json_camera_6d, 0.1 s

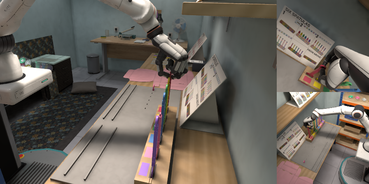R 136 -54 819, -6 89 45, 96 17 -21, 0, tips 24 53 155, 26 78 157, 9 64 89, -15 61 80, -32 59 72. Base. Camera 1315, 3 -91 -42
{"arm": {"position": [0.136, -0.054, 0.819], "rotation": [0.264, -0.416, 0.870, 0.962, 0.173, -0.210], "gripper": 0.000, "thumb": [0.024, 0.053, 0.155], "index": [0.026, 0.078, 0.157], "middle": [0.009, 0.064, 0.089], "ring": [-0.015, 0.061, 0.080], "little": [-0.032, 0.059, 0.072]}, "base": [0.000, 0.000, 0.000]}

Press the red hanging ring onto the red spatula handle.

{"arm": {"position": [0.135, -0.052, 0.820], "rotation": [0.265, -0.417, 0.870, 0.962, 0.174, -0.210], "gripper": 0.001, "thumb": [0.026, 0.062, 0.151], "index": [0.028, 0.069, 0.152], "middle": [0.009, 0.064, 0.090], "ring": [-0.015, 0.061, 0.079], "little": [-0.031, 0.059, 0.072]}, "base": [0.000, 0.000, 0.000]}
